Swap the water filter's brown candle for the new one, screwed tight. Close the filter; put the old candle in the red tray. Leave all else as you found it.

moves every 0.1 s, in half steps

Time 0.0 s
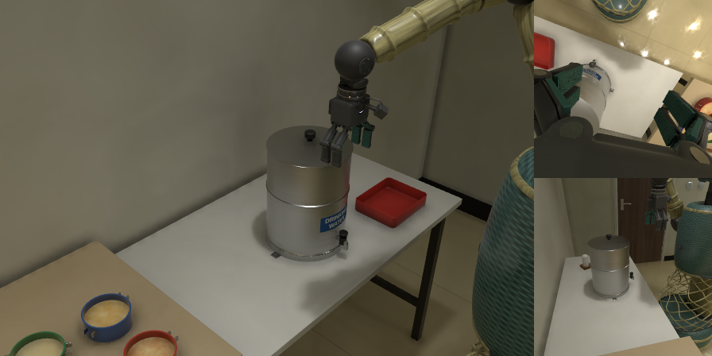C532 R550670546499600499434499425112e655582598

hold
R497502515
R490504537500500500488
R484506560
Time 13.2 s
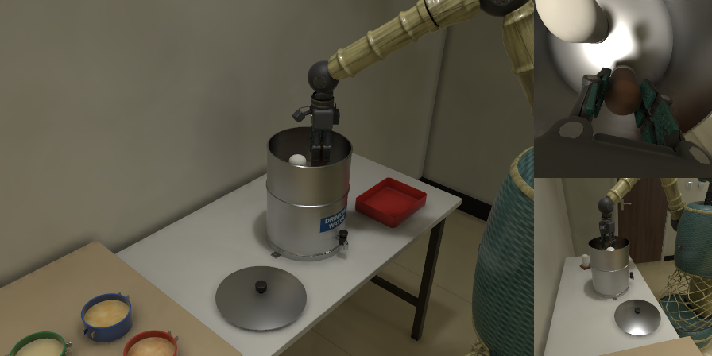C532 R542707616500600500498500600047e637585583

R501498498500492500490
R501500498500454500490
R501500498500412500490e529510576
R501500498498392499500
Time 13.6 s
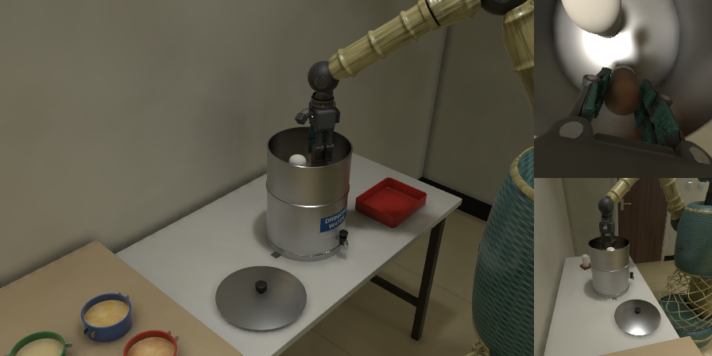C532 R542707616500600501466500594046e640586591

R501500498497390500500e533524594
R500500497497390500500e534530596
R498500499496390499500
R498500499497390498500e526540593
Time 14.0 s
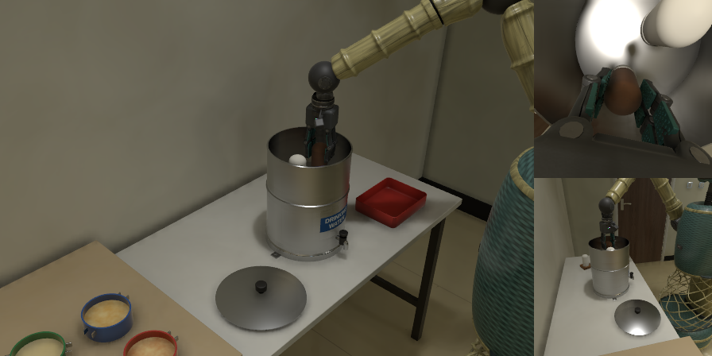C532 R542707616499600501407499537046e647591609

R498500499497392498500
R498500499495392496500e519548583
R498500499495392496500
R498500499498392496500e511552573
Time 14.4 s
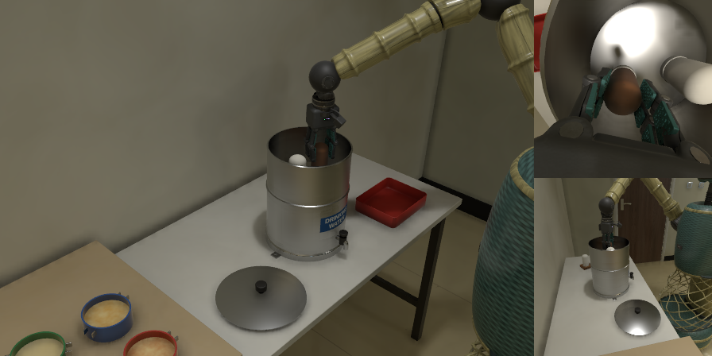C532 R542707616499600501406499467046e652600626

R498502499500392497500
R497502498500392497500e505552561
R498502496500390497500
R498502496500390497500e502552548
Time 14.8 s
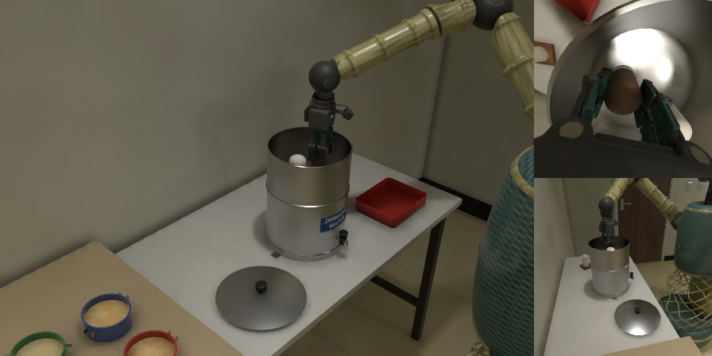C532 R543707617499600500469500405046e654611639

R498502496498392499500
R498502496498392499500e501552543
R498502496498390499500
R498502496497392498500e498550536
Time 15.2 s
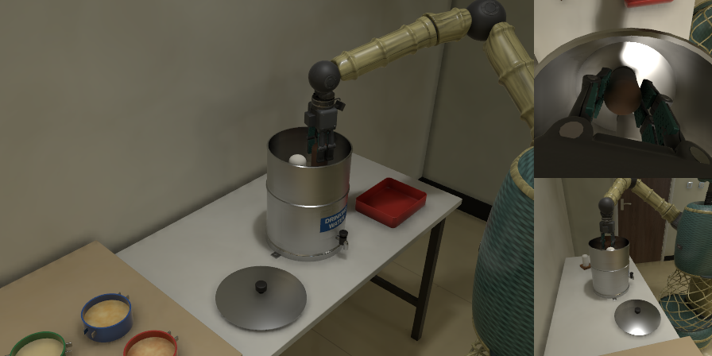C532 R543707617500600501539501408046e655621648

R498502496497390498500
R498502496497390498500e496550532
R496502495497392498500
R496500495495392496500e493548527
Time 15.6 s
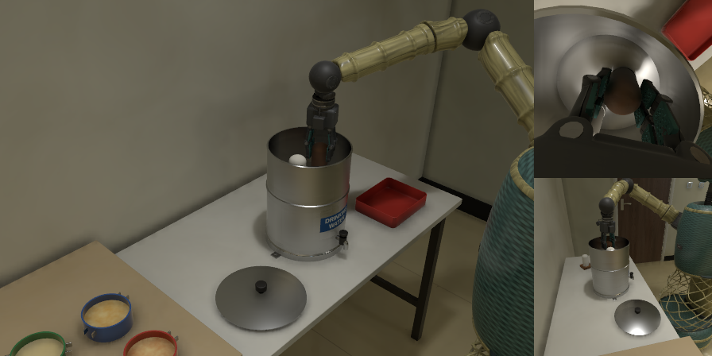C532 R543707617499600502594501467046e655630655

R496500495495392496500
R496498495496394495500e492544521
R496498495498396496500
R496496495498396496500e491534513
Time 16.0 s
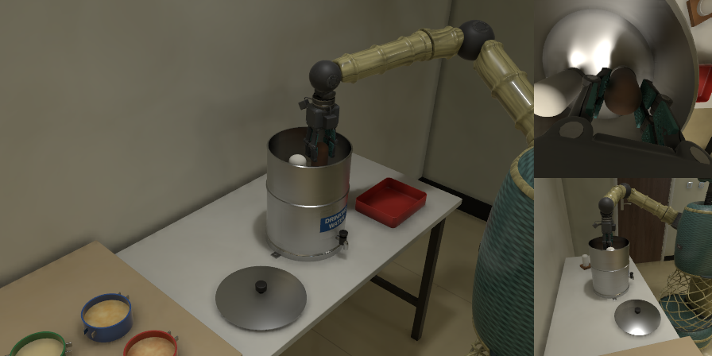C532 R543706617499600500584501554046e655639660

R496494495500396497500
R496494495500396497500e490530510
R496492495501396498500
R496492495500396500500e490530510
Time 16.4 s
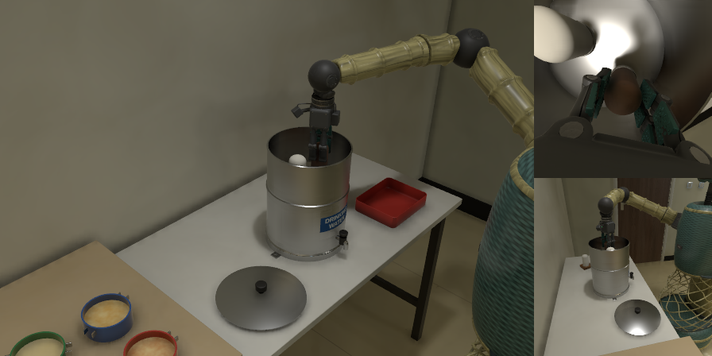C532 R543706617500600500521500598046e653646662

R498492493500398500500e490532510
R496492495500424500500e492520504
R496492495500466500500
hold
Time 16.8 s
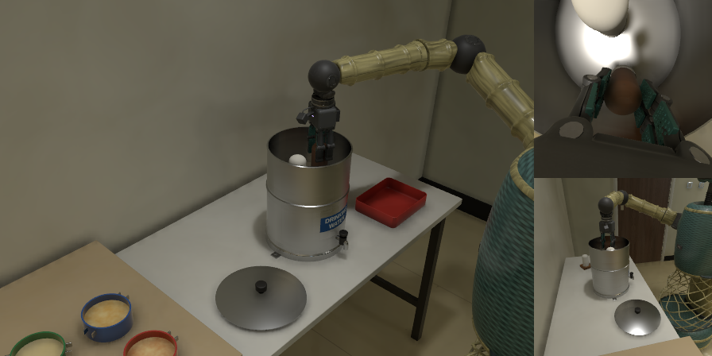C532 R543706617500600500469500595046e653651664

hold
R496492495500500500516
hold
hold
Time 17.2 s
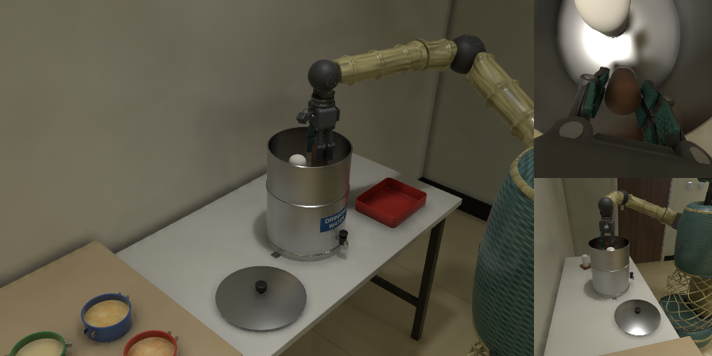C532 R542706617500600500467500595060e652650664

hold
R500502500500510500500
R501500498500548500500
R501500498500586500500e503478492
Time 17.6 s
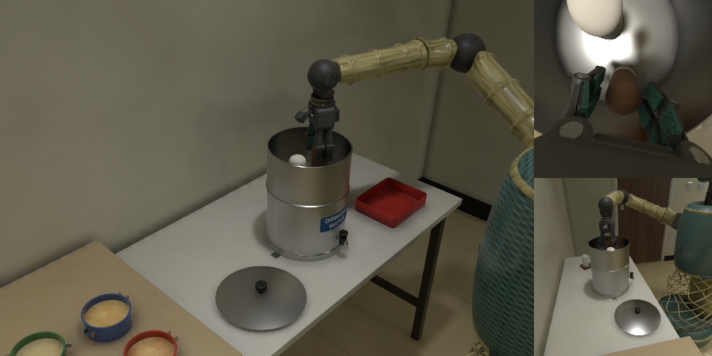C532 R542706616500600500475500597062e652649663

R500500500502600501500
R500500500502602501500e503472490
R501498498500604500500
R500500500500602500500e504470488
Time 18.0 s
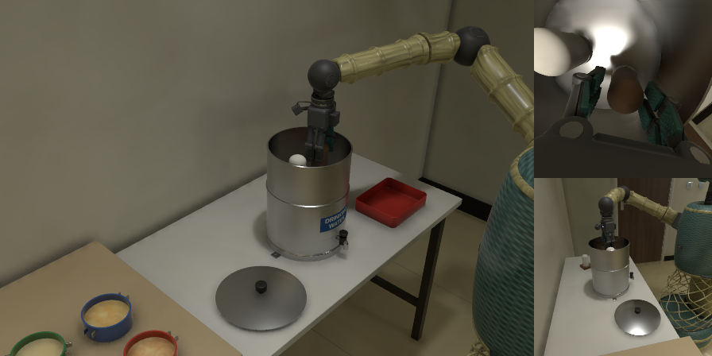C532 R542706616500600500548500588062e653642661

R500500500502604501500
R500500500502604501500e505466484
R501498498500604500500
R500500500500606500500e501466481
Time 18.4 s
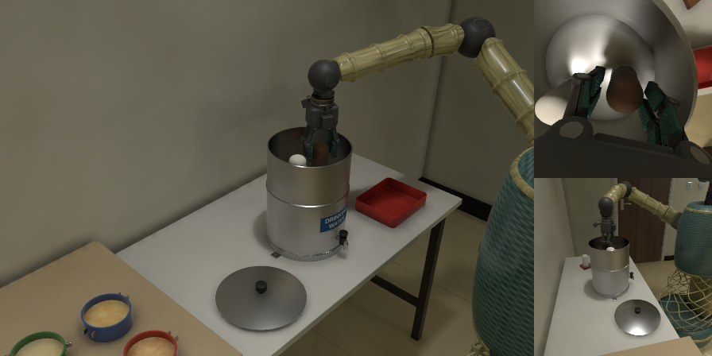C532 R542706616500600500596500527062e654635657

R500500500502606501500
R500500500502608501500e502462477
R501498498500608500500
R500500500500608500500e498460472
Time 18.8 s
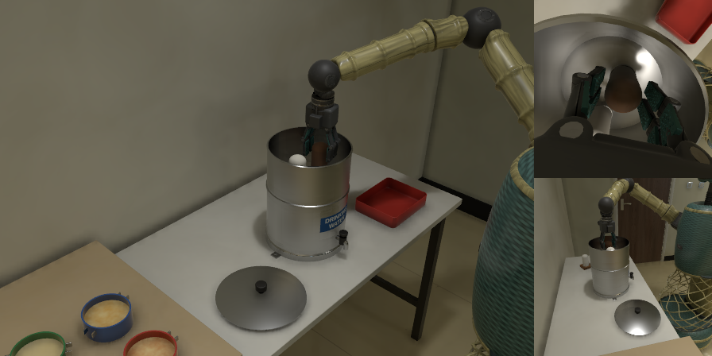C532 R542706616500600500586500449062e655626652

R498500499503608500500e497458470
R500500500503608500500
R500500500502610501500e498454462
R500498500502608501500
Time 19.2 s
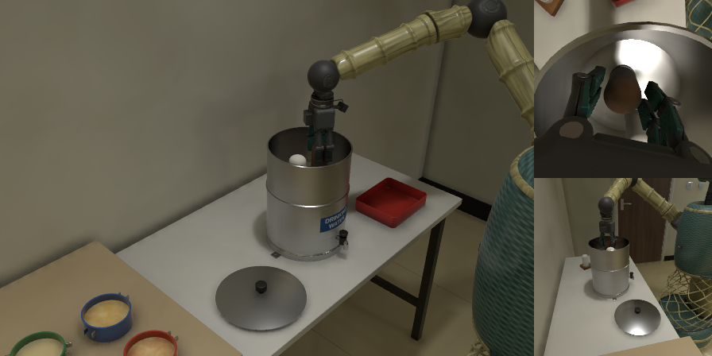C532 R542706616500600500510500400062e654616644

R500498500500606500500e496456458
R500498500502608501500
R501500498502608501500e492454450
R501498498502608501500
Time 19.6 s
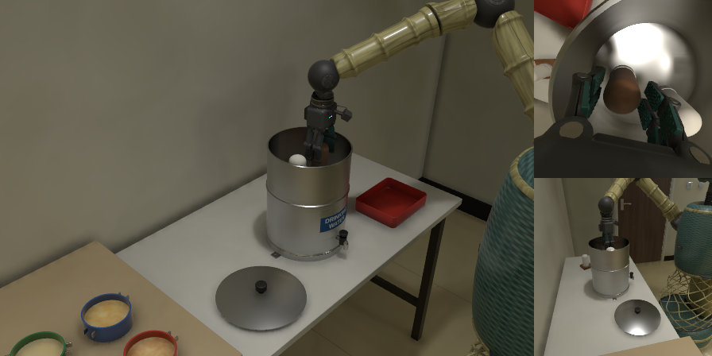C532 R542706616500600500434500425062e653606634

R500500500500608500500e488454442
R500500500500608500500
R500500500502608501500e484458431
R500498500502606501500
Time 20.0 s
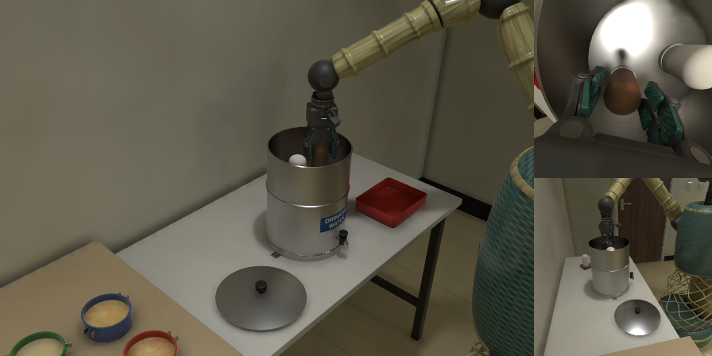C532 R542707616500600500400500498062e650596620

R500498500500608500500e478462425
R500500500501608498500e475466422
R500500500503606500500
R501500498502608501500e474472414
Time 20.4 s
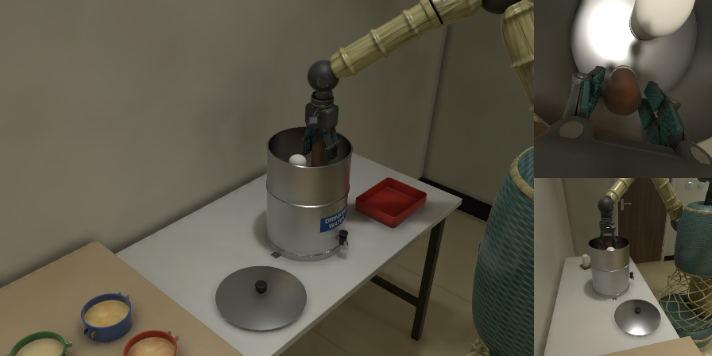C532 R542707616500600500430500572062e644588602

R501498498502608501500
R500500500502604501500e468484415
R498500499502574501500
R501500498501530498500
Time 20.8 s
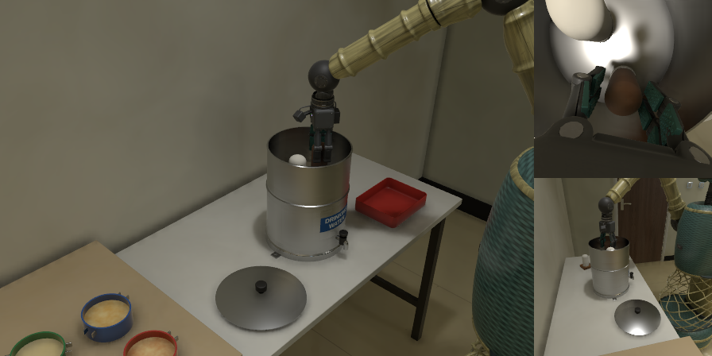C532 R542707616500600500495500600062e639585585

hold
R500500503500500500460
R500500500500498500460
R501498498500498500460
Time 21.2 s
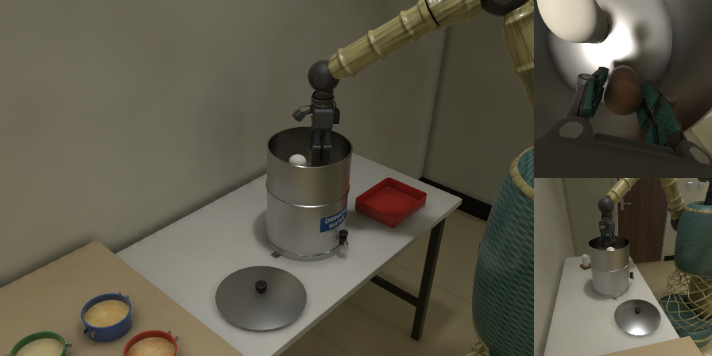C532 R542707616500600500498500600047e638585584

R500500500500500500490
R498500499500498500490
R500500497500468500490
R501500498500424500500e528510567
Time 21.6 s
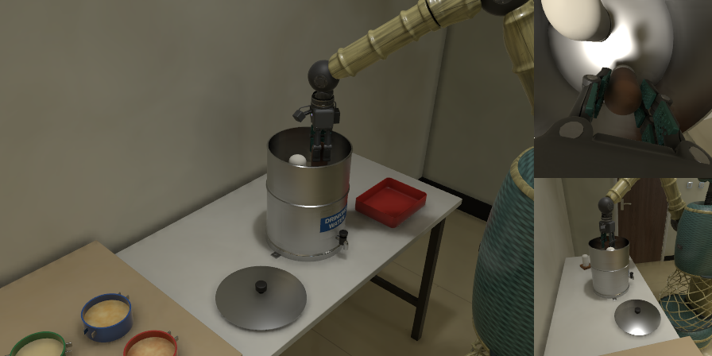C532 R542707616500600500488500599046e639585586

R501500498498398499500
R500500500497390500500e532524595
R500500500497390500500
R500500500496392499500e528534594
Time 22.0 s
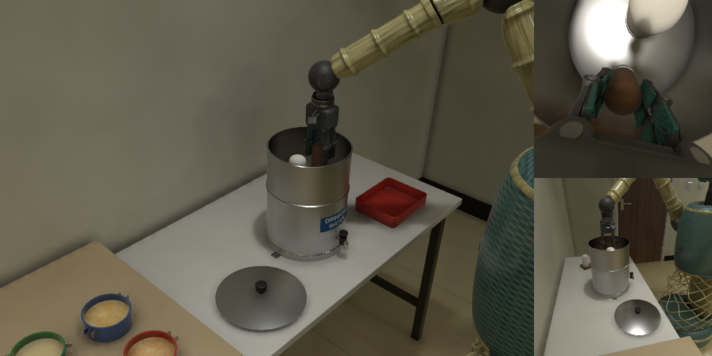C532 R542707616500600501427499569046e646589604

R498500499497392498500e526542596
R498500499497390498500
R500500500495392496500e517550585
R500500500496394495500
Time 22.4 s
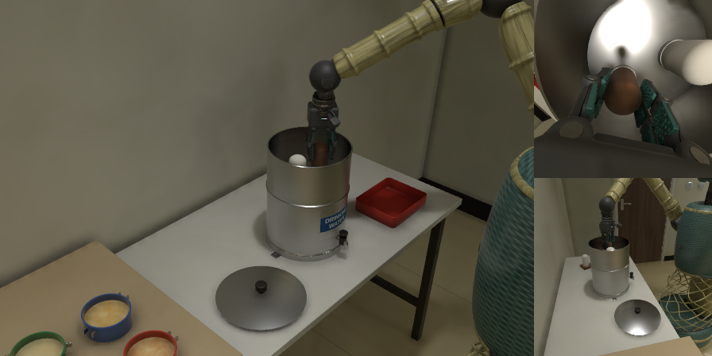C532 R542706616499600501401499483046e651597623

R500502500498392496500e510552571
R498502499498392496500
R498502499498392496500e505552558
R498502499500394497500e505554554
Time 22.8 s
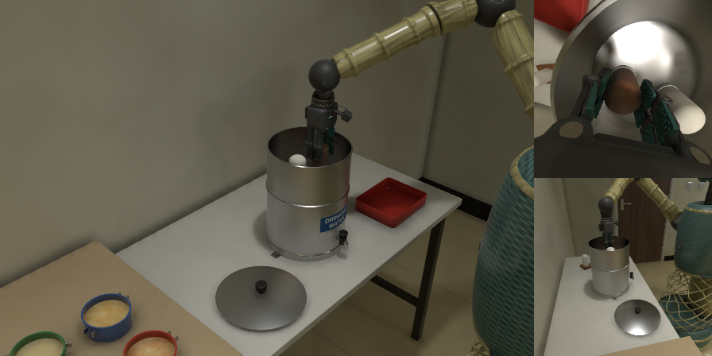C532 R543706617499600500437500422046e654608637

R498502499498392499500
R498502499498392499500e503548544
R498502499498392499500e503550544
R498502499498394499500
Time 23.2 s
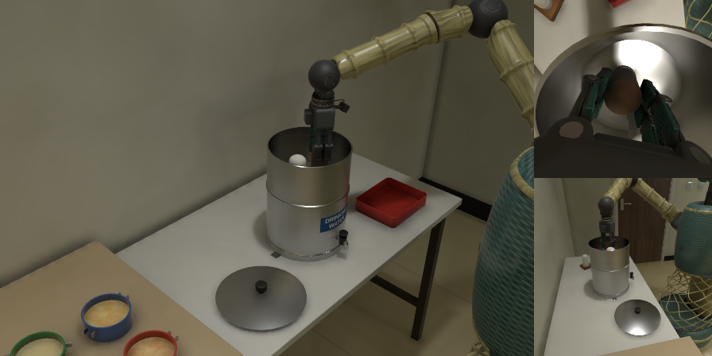C532 R543706617500600500524500403046e655619647

R498502499498392499500e500548537
R498502499498392499500
R500502500498392499500e499548532
R498502499497392498500
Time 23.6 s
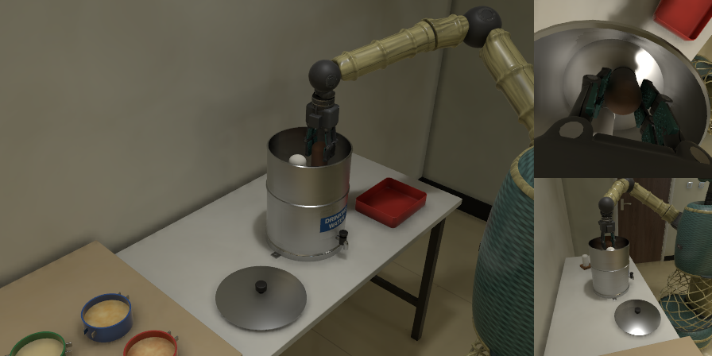C532 R543706617499600501582501443046e655628654

R498502499497394498500e495544524
R498500499498396496500
R498498499498396496500e493540520
R498498499498396496500
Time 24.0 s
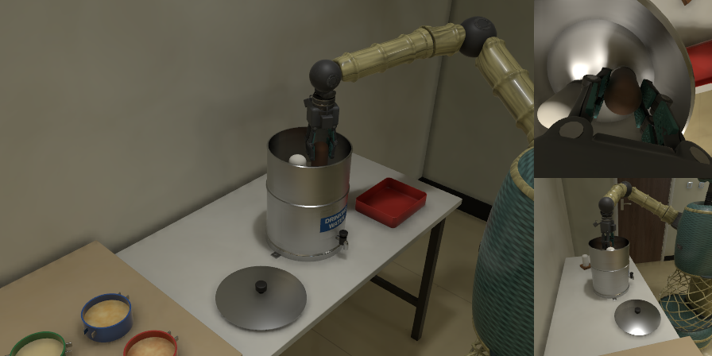C532 R543706617499600500598501520046e655637659

R500496500500396497500e492534514
R498496499500398497500
R498494499500398497500e490530510
R498494499501398498500
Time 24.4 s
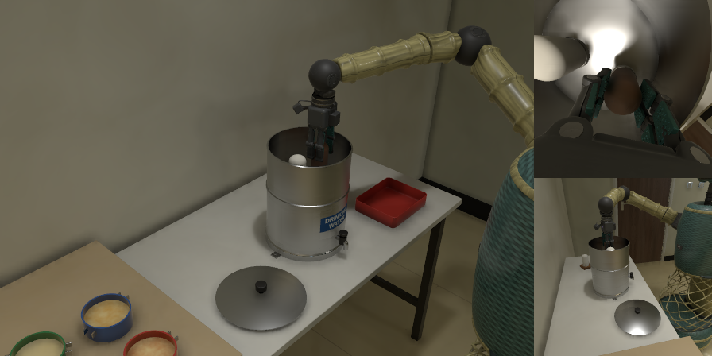C532 R543706617499600499547501588046e654644662

R498492499501398498500e493528510
R500492500501398498500e493530510
R500492500501410498500e494520505
R500492500500450500500
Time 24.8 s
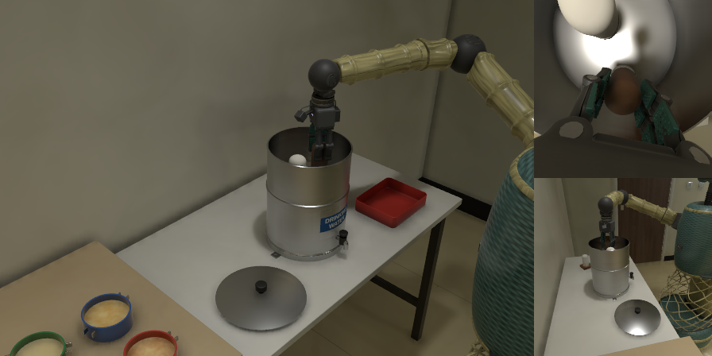C532 R543706617500600500474500597046e653651664

R498492499500484500500
hold
hold
R500492500500502500516
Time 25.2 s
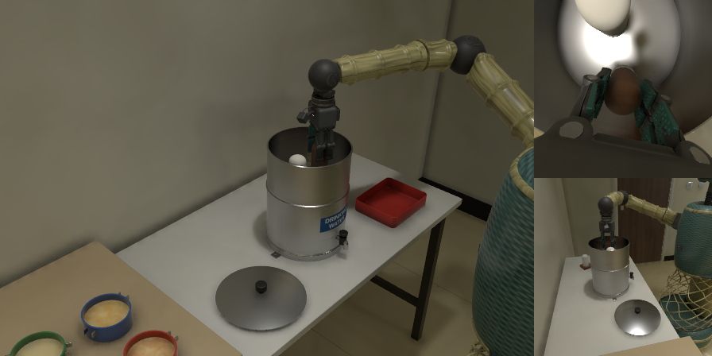C532 R543706617500600500467500594046e653651664

hold
hold
hold
R500502497500514500500
